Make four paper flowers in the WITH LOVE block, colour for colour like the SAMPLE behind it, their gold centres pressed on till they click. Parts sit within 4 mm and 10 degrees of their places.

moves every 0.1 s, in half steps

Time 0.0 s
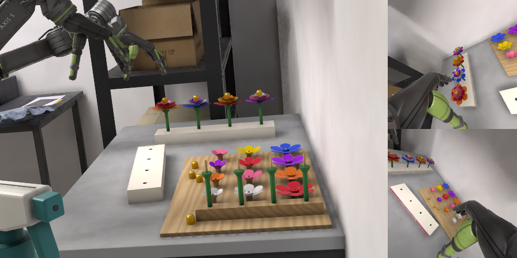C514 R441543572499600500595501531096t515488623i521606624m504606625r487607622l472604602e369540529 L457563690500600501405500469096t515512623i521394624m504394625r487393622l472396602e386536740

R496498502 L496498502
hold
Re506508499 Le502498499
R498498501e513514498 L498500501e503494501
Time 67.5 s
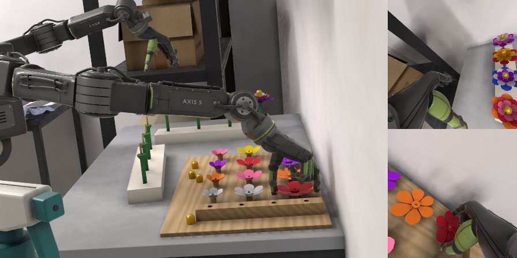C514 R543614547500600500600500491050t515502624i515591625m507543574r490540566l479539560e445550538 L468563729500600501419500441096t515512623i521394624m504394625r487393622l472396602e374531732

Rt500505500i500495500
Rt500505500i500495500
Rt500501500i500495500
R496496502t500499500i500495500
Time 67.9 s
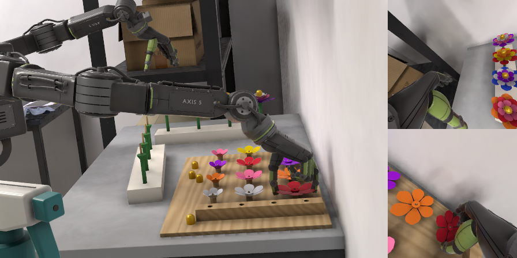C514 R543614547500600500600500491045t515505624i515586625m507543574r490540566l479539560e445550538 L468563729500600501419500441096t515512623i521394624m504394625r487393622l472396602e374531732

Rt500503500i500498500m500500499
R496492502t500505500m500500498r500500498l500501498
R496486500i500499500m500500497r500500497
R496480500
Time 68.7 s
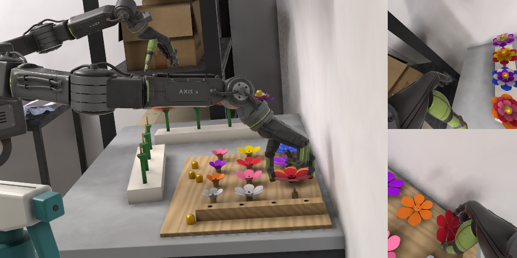C514 R541606549500600500600500493044t515506624i515586625m507543571r490541563l478540557e443548536 L468563729500600501419500441096t515512623i521394624m504394625r487393622l472396602e374531732

R445466556500484500500
R430472571500476500500
R426472575500472500500
R425474578501470502500
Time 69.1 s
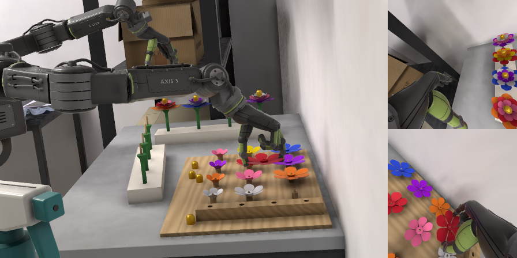C514 R527600564501600500599499511044t515506624i515586625m507543571r490541563l478540557e435544528 L468562729500600501419500441096t515512623i521394624m504394625r487393622l472396602e374531732

R426476580501466502500
R426476580501464502500
R427474577501464502500
R426476575501462502500
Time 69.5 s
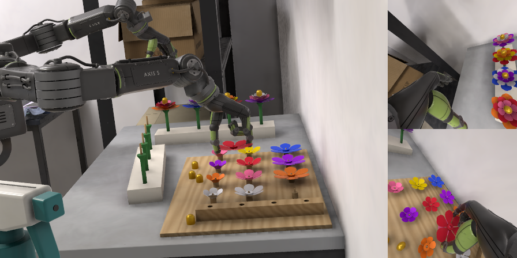C514 R511595581500600500593500536044t515506624i515586625m507543571r490541563l478540557e429542523 L468563729500600501419500441096t515512623i521394624m504394625r487393622l472396602e374531732

R428476576501462502500
R428476576500464500500
R428476576500464500500
R428474576501464502500
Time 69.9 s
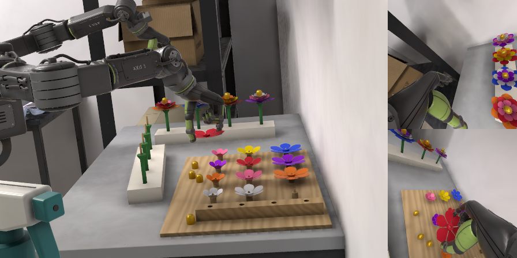C514 R496590597501600499580500560044t515506624i515586625m507543571r490541563l478540557e428541522 L468563729500600501419500441096t515512623i521394624m504394625r487393622l472396602e374531732

R427474577501464502500
R425474578501464502500
R425474578501466502500
R427474577501470502500
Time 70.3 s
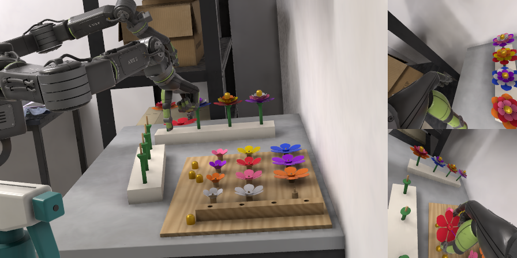C514 R480585613500600500561500579044t515506624i515586625m507543571r490541563l478540557e431542525 L468563729500600501419500441096t515512623i521394624m504394625r487393622l472396602e374531732

R428474576500472500500
R436478568500478500500
R450482552501484502500e530502525
R469488531e519498515
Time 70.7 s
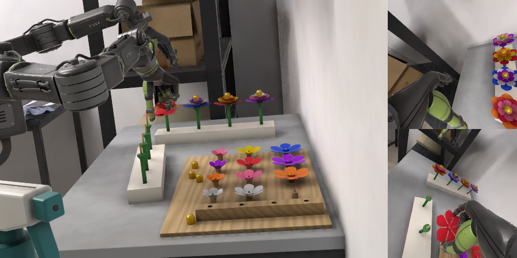C514 R468581626500600500549500587044t515506624i515586625m507543571r490541563l478540557e438544531 L468562729500600501419500441096t515512623i521394624m504394625r487393622l472396602e374531732

R485494514500496500500e510498506
Re503500501
hold
hold
hold
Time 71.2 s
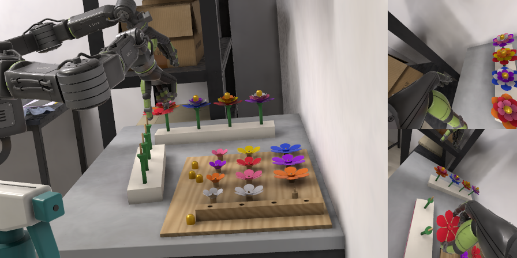C514 R467581627500600500548500588044t515506624i515586625m507543571r490541563l478540557e439543532 L468563729500600501419500441096t515512623i521394624m504394625r487393622l472396602e374531732

R476502501502502499500
R453506501504502498500
R449510501
R456512502
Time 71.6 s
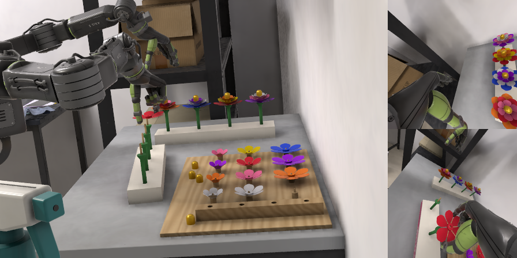C514 R459583627501600501549499587044t515506624i515586625m507543571r490541563l478540557e437543530 L468562729500600501419500441096t515512623i521394624m504394625r487393622l472396602e374531732

R474514502
R491516500
R498516501
R498514501
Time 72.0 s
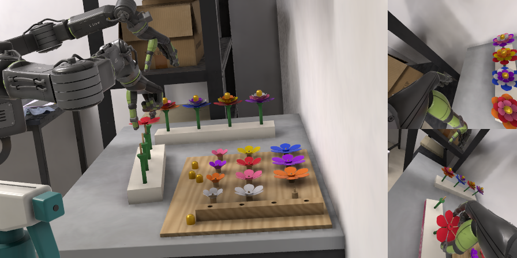C514 R457587627500600501549499587044t515506624i515586625m507543571r490541563l478540557e436543529 L468563729500600501419500441096t515512623i521394624m504394625r487393622l472396602e374531732

R496516502
R496520500
R496522500
R497520499
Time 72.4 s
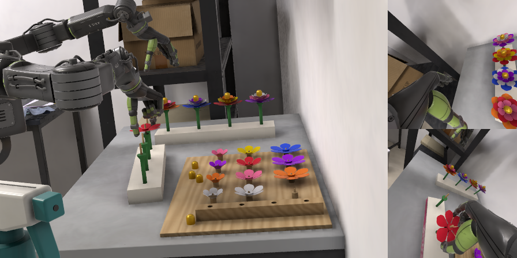C514 R457591627500600501549499587044t515506624i515586625m507543571r490541563l478540557e436543529 L468563729500600501419500441096t515512623i521394624m504394625r487393622l472396602e374531732

R498512501
hold
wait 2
Rt499502500i500498500
R497496499t499500500i500499500
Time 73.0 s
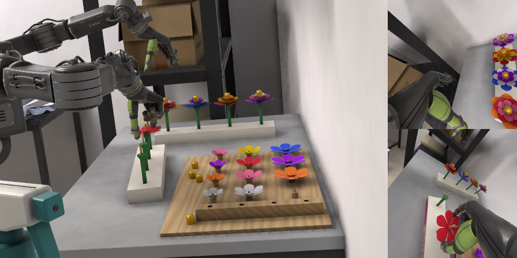C514 R457593627500600501549499587044t515506624i515586625m507543571r490541563l478540557e436544529 L468563729500600501419500441096t515512623i521394624m504394625r487393622l472396602e374531732

Rt500498500i500502500
R498496501t501496500i500504500
Rt501491500i500510500m500500501r500500501l500500501
Rt500493500m500500502r500500502
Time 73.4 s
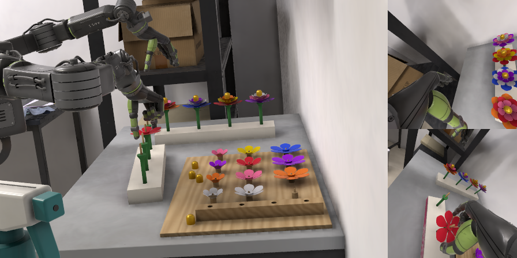C514 R457592627500600501549499587052t515501624i515592625m507543571r490541563l478540557e436544529 L468563729500600501419500441096t515512623i521394624m504394625r487393622l472396602e374531732

Rt500497500i500504500m500500503l500500501
Rr500500502l500500501
R496496500r500499501
R496494500r500499501l501500501
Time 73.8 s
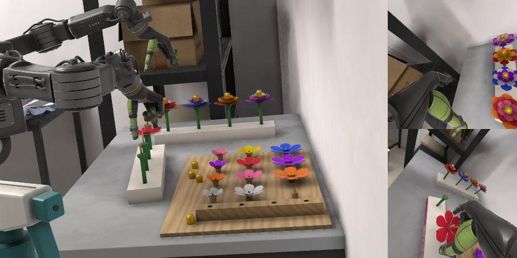C514 R457592627500600501549499587057t515498624i515596625m507543574r490540565l478540559e436544529 L468563729500600501419500441096t515512623i521394624m504394625r487393622l472396602e374531732

R498486501
R498478501
R505470497501502497500m500500501
R517464494502506499500
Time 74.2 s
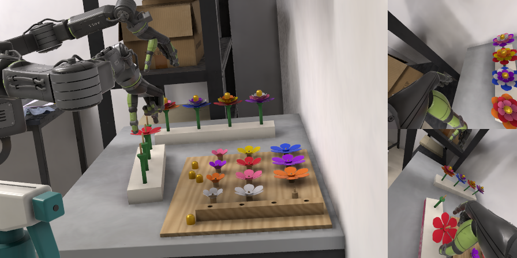C514 R458588627501600502550498587057t515498624i515596625m507543574r490540566l479540559e436543529 L468563729500600501419500441096t515512623i521394624m504394625r487393622l472396602e374531732

R544472485500514500500
R577490475498524501500
R597506470498530501500
R598516469500534500500
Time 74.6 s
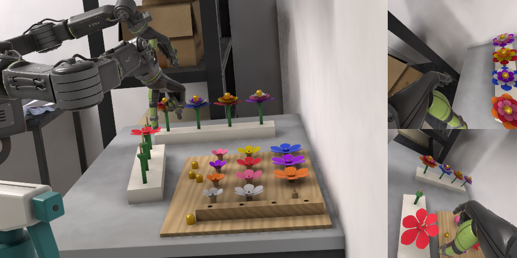C514 R476587621500600501565499576057t515498624i515596625m507543575r490540566l479540559e436543529 L468563729500600501419500441096t515512623i521394624m504394625r487393622l472396602e374531732

R595520471500536500500
R589520471500538500500
R585518473499538498500
R582518472499538498500
